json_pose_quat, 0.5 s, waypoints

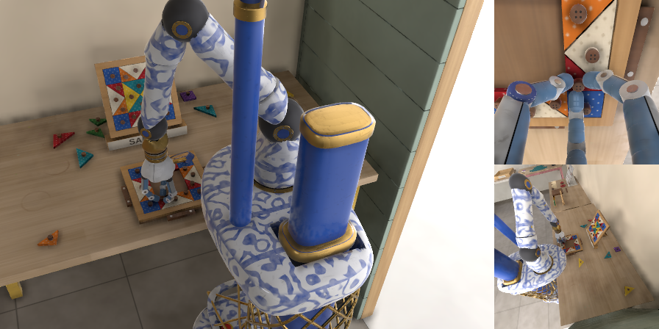R 211 274 33, 0 -3 -100, -86 51 -1, 13, tips 0 -13 147, 14 8 147, -12 6 147. Base. Camera -840 503 1107, 68 -31 -67, -39 -92 4
{"arm": {"position": [0.211, 0.274, 0.033], "rotation": [0.006, 0.497, -0.868, 0.011], "gripper": 0.013, "thumb": [0.000, -0.013, 0.147], "index": [0.014, 0.008, 0.147], "middle": [-0.012, 0.006, 0.147]}, "base": [0.000, 0.000, 0.000]}

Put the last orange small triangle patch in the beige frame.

{"arm": {"position": [0.210, 0.279, 0.061], "rotation": [0.006, 0.480, -0.877, 0.015], "gripper": 0.032, "thumb": [0.000, -0.024, 0.147], "index": [0.021, 0.013, 0.147], "middle": [-0.021, 0.012, 0.147]}}
